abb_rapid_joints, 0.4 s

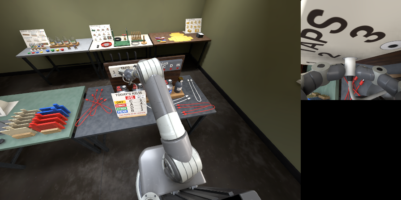R joints -14 50 -11 82 -62 -43 -133, 872 251 1053, 64 61 -47, -4 -59 -81, 14, tips 0 -21 158, 30 109 169, 0 17 159, -30 108 169. Torso joints 803. Base. Camera 15 142 1667, 62 -12 -77, -19 -98 0
MoveAbsJ [-14.5,49.6,-10.7,82.0,-62.5,-43.2,-132.9], vmax, fine, tool0;
g_MoveTo 14.5;
Set_thumb [0.0,-20.8,157.9];
Set_index [30.3,108.9,169.1];
Set_middle [0.0,16.9,158.9];
Set_ring [-30.3,108.3,169.1];
Set_torso [803.0];
Set_base [0.0,0.0,0.0];

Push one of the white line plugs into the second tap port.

MoveAbsJ [-14.3,48.6,-10.8,83.0,-62.7,-43.6,-132.8], vmax, fine, tool0;
g_MoveTo 29.5;
Set_thumb [0.0,-27.3,158.0];
Set_index [30.3,124.2,157.5];
Set_middle [0.0,25.0,160.3];
Set_ring [-30.3,128.3,153.4];
Set_base [-0.2,0.0,0.0];
